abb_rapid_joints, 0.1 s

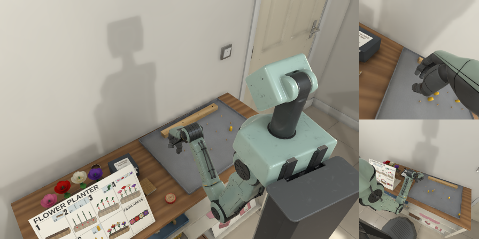R joints -7 8 131 -5 -99 6, 560 62 139, 5 0 -100, 100 -2 5, 27, tips 19 33 149, 31 79 150, 8 79 150, -13 48 80. Torso joints 635. Base. Camera -337 438 1215, 68 -30 -67, -41 -91 -1
MoveAbsJ [-7.4,8.0,130.6,-5.3,-99.1,5.9], vmax, fine, tool0;
g_MoveTo 27.1;
Set_thumb [19.5,33.0,149.0];
Set_index [30.8,79.3,150.1];
Set_middle [8.0,79.1,150.3];
Set_ring [-13.4,48.2,79.9];
Set_torso [634.6];
Set_base [0.0,0.0,0.0];

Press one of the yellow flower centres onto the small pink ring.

MoveAbsJ [1.3,6.4,129.7,-2.7,-96.3,2.7], vmax, fine, tool0;
g_MoveTo 27.0;
Set_thumb [19.6,33.0,149.0];
Set_index [30.8,79.0,149.5];
Set_middle [8.0,78.7,149.9];
Set_ring [-13.4,48.2,79.5];
